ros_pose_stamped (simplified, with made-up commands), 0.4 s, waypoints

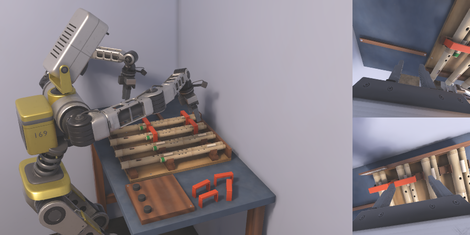R 624 16 138, 31 -4 -95, -15 -99 0, 87. L 398 308 147, -17 2 -98, -10 -100 0, 40. Base. Camera -226 -1457 988, 41 79 -45, 89 -46 0
right_pose: {position: {x: 0.6240, y: 0.0165, z: 0.1379}, orientation: {x: 0.985, y: -0.074, z: 0.156, w: 0.009}}
right_gripper: {position: 0.0872}
left_pose: {position: {x: 0.3981, y: 0.3075, z: 0.1472}, orientation: {x: -0.995, y: 0.048, z: 0.088, w: 0.005}}
left_gripper: {position: 0.0400}
base: {forward: 0.0000, left: 0.0000, turn_left: 0.000}

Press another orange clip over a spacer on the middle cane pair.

right_pose: {position: {x: 0.5945, y: -0.1316, z: 0.1560}, orientation: {x: 0.984, y: -0.144, z: 0.106, w: 0.004}}
left_pose: {position: {x: 0.3982, y: 0.3071, z: 0.1472}, orientation: {x: -0.995, y: 0.048, z: 0.088, w: 0.006}}
